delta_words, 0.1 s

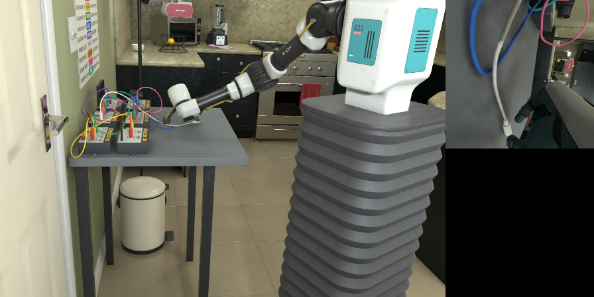R -92 463 1623, 62 62 49, -62 0 79, 10, tips 15 29 124, 15 65 126, 7 43 74, -10 40 66, -21 39 60. Base. Camera 1338, 2 34 94, 100 -6 0

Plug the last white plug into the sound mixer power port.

R left 1 down 7 near 2 tipaway 0 open 1t500500500i500500500m500500500l500500500 B500500500
